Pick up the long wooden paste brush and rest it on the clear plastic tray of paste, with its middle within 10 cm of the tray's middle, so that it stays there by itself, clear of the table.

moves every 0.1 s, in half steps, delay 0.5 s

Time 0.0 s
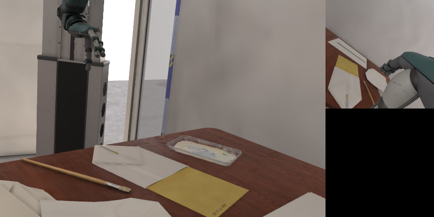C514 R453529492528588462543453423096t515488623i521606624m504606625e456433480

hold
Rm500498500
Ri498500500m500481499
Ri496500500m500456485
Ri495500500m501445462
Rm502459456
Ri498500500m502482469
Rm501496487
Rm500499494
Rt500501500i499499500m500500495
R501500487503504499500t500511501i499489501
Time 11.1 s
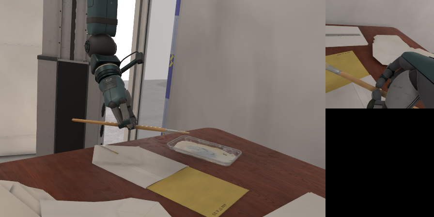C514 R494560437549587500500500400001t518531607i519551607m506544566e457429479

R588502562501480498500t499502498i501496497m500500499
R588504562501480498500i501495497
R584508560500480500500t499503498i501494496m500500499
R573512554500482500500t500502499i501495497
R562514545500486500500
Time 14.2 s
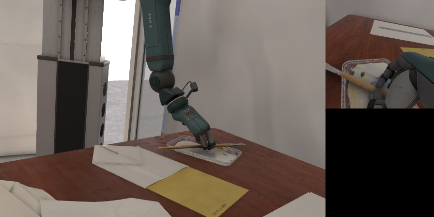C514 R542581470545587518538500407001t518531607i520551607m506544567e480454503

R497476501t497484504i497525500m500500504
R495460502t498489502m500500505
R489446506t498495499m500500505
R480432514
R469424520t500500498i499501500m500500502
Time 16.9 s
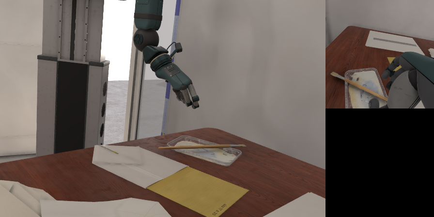C514 R527554479545587518537500407029t516516607i516577608m506543574e481422501

done
